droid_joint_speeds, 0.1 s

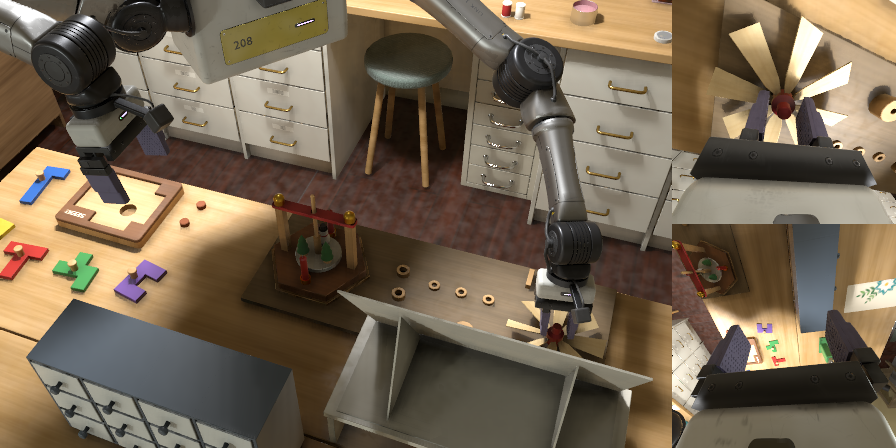R joints -7 122 15 127 -62 64 -1, 389 -343 525, 18 12 -98, 66 -75 3, 94. L joints 58 28 -85 51 -100 47 -18, 653 249 70, 24 -20 -95, -65 -76 0, 36. Torso joints 741. Base. Camera 1169 -419 1149, -63 30 -72, 47 88 -5

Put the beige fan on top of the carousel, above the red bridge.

[0.00, 0.00, 0.00, 0.00, 0.00, 0.00, 0.00, 0.00, 0.00, 0.01, 0.00, 0.03, -0.01, 0.00, 0.02, 0.88, 0.000, 0.000, 0.000, 0.00]
